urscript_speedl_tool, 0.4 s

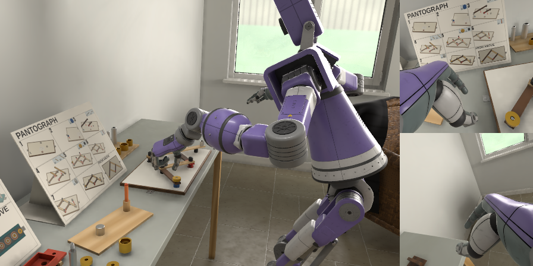R 271 421 1896, -81 58 12, 15 0 99, 19, tips 15 23 124, 15 71 126, 7 44 74, -10 40 66. L -91 482 1137, -1 95 33, 100 0 2, 26, tips 15 -18 124, 15 -75 126, 6 -43 74, -10 -40 66. Base. Camera 1422, 1 30 95, 100 -4 0

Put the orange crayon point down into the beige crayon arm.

speedl(in_tool([0.000, 0.000, 0.000, 0.00, 0.00, 0.00]), a=5) # right
rq_move(205) # right
set_thumb([0.000, 0.000, 0.000]) # right
set_index([0.000, 0.000, 0.000]) # right
set_middle([0.000, 0.000, 0.000]) # right
set_ring([0.000, 0.000, 0.000]) # right
speedl(in_tool([-0.118, -0.053, -0.076, 0.18, 0.51, -0.34]), a=5) # left
rq_move(186) # left
set_thumb([0.000, 0.000, 0.000]) # left
set_index([0.000, 0.000, 0.000]) # left
set_middle([0.000, 0.000, 0.000]) # left
set_ring([0.000, 0.000, 0.000]) # left
set_base([0.000, 0.000, 0.000])
